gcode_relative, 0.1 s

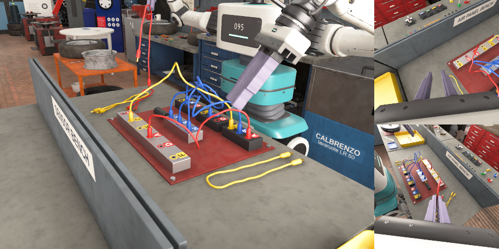R 301 -379 1277, 39 51 -77, 79 -61 0, 5. L 482 384 1133, 51 -23 -83, -41 -91 0, 30. Base. Camera 890 836 1342, -49 -77 -41, -85 53 1

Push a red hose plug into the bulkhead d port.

T1 G91 G1 X0.0 Y0.0 Z0.0 A0.0 B0.0 C0.0 S0.0
